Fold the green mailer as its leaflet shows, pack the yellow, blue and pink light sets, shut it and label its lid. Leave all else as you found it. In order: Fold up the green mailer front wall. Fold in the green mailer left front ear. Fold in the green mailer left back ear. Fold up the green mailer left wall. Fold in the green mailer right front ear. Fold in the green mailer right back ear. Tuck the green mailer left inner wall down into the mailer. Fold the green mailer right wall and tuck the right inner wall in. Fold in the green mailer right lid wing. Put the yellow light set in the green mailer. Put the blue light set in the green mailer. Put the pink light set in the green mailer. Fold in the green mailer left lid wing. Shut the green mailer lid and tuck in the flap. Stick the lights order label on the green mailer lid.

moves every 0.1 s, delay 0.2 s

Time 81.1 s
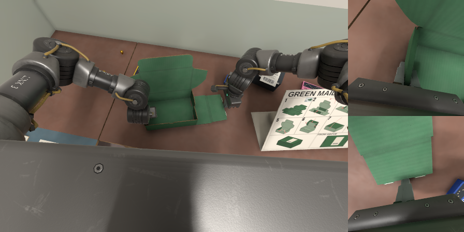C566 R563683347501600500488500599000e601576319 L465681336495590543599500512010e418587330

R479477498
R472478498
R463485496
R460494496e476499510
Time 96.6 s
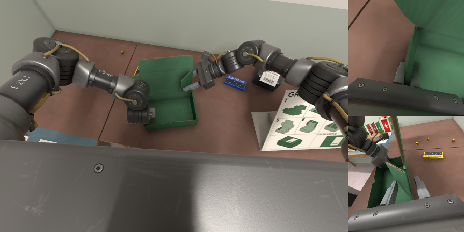C566 R510651357417555491489500599045e600589314 L466682336495590543599500511010e419587330

R548486508513484479500 L497505502
R544497511517473485505 L497499502
R538505513519466490500 L498490502e507498502
R533510512521462494504 L499478501e510490506
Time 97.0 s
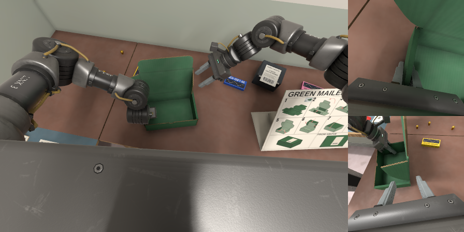C566 R527644358436576491479493598054e608573317 L465681336495590543599500511022e419586330

R531512512521461496500 L501464499e521472515
R531512512521461496504 L496458500502501500504e521454520
R531513513521461496500 L483459506500502501500e500446518
R531513513521461496504 L467470514498504501509e461455506
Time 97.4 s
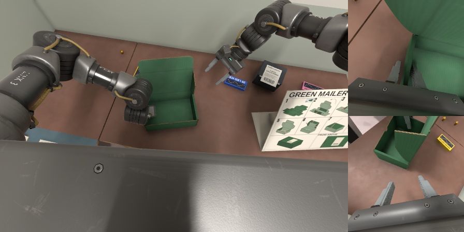C566 R542647363450585486434473570063e604563321 L465673335495589546599500510029e423581332

R528513514521462496500 L453487521497505500500e424473489
R528512515521462496505 L445498527496507500508e407483475
R528512514521462496500 L444502531496508500500e412486467
R530512515521461496504 L449501536496508499509e429486466
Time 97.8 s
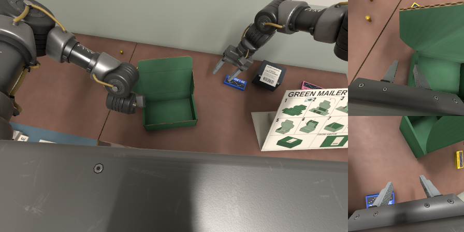C566 R554652369462592488408464516071e599557324 L453661340497589545600501505042e409564335

R531512515521461497500e507500497 L457501543496509499500e453487473
R531512515521462497504e512507494 L469501551496509500509e475494486
R530513515521462497500e515509493 L484502557496509500500e499498500
R527512515519464497503e513509493 L502503558496509500510e521500513
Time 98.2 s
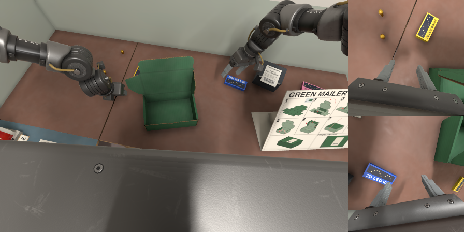C566 R566657375471596497414473456080e600555324 L434662355502592539600501494059e382559323

R524510514517468497500e512509493 L521502555497509501500e540501523
R518507510513476498500e510507493 L537501548497508501508
R509504504507488499500e506504496 L546501540497508501500
L545501533497507501504
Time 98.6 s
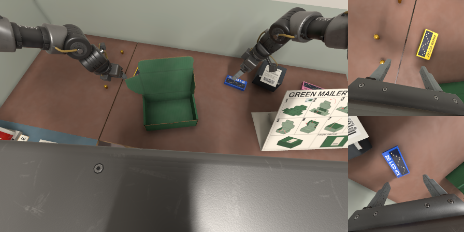C566 R577661381474596510447494415087e606559321 L433663378506594533598500481078e389558327

L537501525498505501500
L523501515499503500500
L511500507
hold
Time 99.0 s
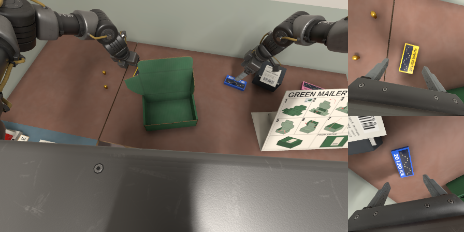C566 R579663382473596513456500410087e606560320 L449664392508596528596500472090e409561335

hold
hold
hold
hold
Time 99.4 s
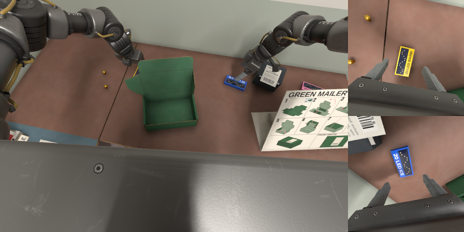C566 R579662382473596513456500410087e607560320 L453664394509596528596500471090e413561336

R501500499
L499499498
hold
hold
hold
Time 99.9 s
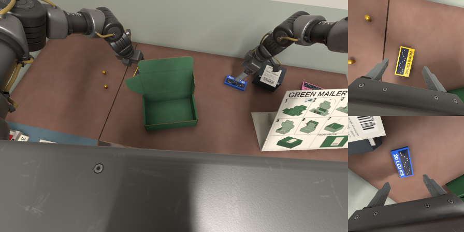C566 R580662381473596513456500410087e607560320 L452664393509596528596500471090e412561336

L499512500500500500497
L498524499
L498533498
L498535499500500500497
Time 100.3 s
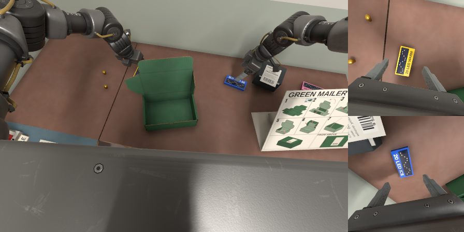C566 R580662382473596513456500410087e607560320 L452665393509596528596500471090e413562336

L499533499
L500527499500500500497
L501518499
L500511500501500500497
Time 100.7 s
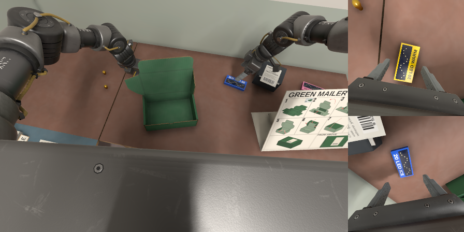C566 R580662381473596513456500410087e607560320 L451678393509596528596500471084e417572335

L499506500
L500502500500500500497
hold
L500500500500500500497
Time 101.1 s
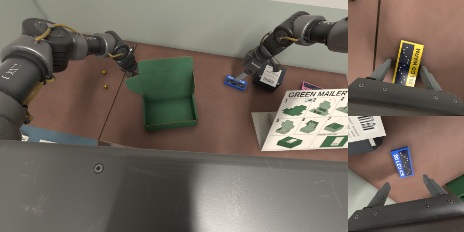C566 R580662382473596513456500410087e607560320 L451684393509596528596500470078e419577334

hold
L500500500500500500497
hold
L500499499500500500497
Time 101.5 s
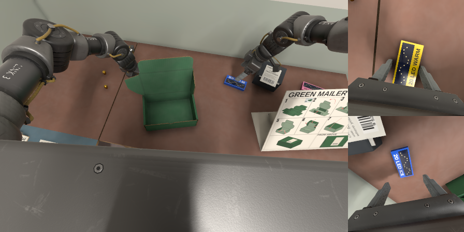C566 R580662382473596513456500410087e607560320 L451684393509596528596500470072e419577334

hold
L500499500500499500497
hold
L500500500500500500497
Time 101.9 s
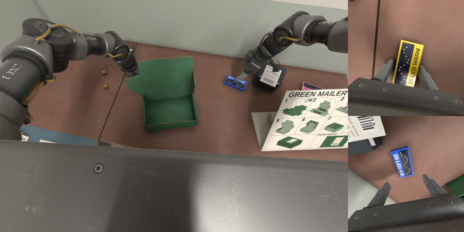C566 R580662382473596513456500410087e607560320 L452684393509596528596500470066e419577334

hold
L500500500500500500497
hold
L500500500500500500497
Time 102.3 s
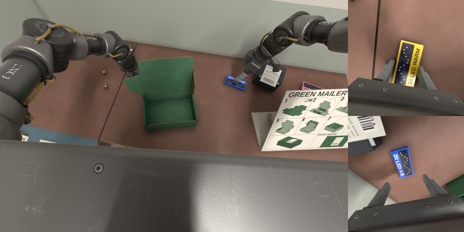C566 R580662382473596513456500410087e607560320 L452684393508596528596500471060e419577334

hold
L500500500500500500497
hold
hold
L500486499
